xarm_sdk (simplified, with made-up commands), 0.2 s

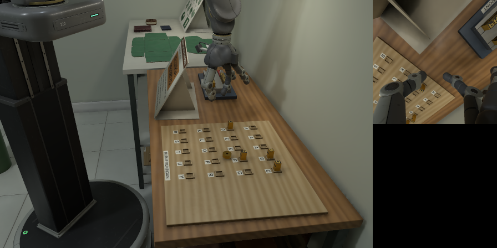R 516 266 921, 0 0 -100, 30 95 0, 39, tips 0 -32 176, 30 124 157, 0 30 178, -30 124 157. Base. Camera 842 -622 1372, -38 76 -53, 89 45 0
arm.set_servo_cartesian([515.7, 266.3, 920.6, 179.8, -0.1, 162.4])
arm.set_gripper_position(215)
arm.move_thumb(0.0, -32.2, 175.7)
arm.move_index(30.3, 124.4, 156.8)
arm.move_middle(0.0, 29.7, 178.3)
arm.move_ring(-30.3, 124.3, 157.1)
base.move(0.0, 0.0, 0.0)

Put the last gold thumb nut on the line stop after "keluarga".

arm.set_servo_cartesian([541.6, 218.7, 921.0, 179.9, -0.1, 168.8])
arm.set_gripper_position(217)
arm.move_thumb(0.0, -32.5, 175.6)
arm.move_index(30.3, 124.5, 156.7)
arm.move_middle(0.0, 29.8, 178.2)
arm.move_ring(-30.3, 123.5, 157.5)
base.move(0.1, 0.0, 0.0)
